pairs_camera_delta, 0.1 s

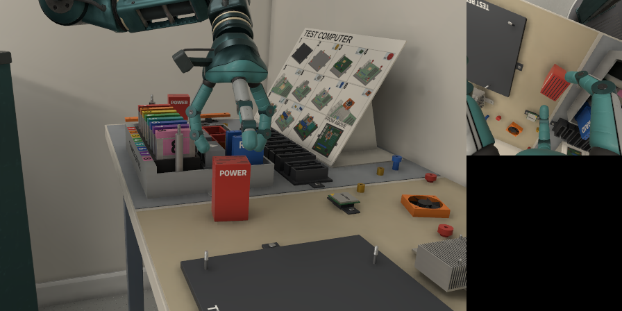R 1 -16 695, 0 99 15, -17 -15 97, 125, tips 0 -116 131, 42 24 152, -42 24 152. Base. Camera 331, 3 -95 -32

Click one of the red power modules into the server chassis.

position x=+0 y=+19 z=+6 rotation rx=-0.2 ry=+0.3 rz=+0.4 grip=+1 thumb thumb_x=+0 thumb_y=+0 thumb_z=+1 index index_x=+0 index_y=+0 index_z=+0 middle middle_x=+0 middle_y=+0 middle_z=+0 | base forward=+0 left=+0 turn_left=+0.0
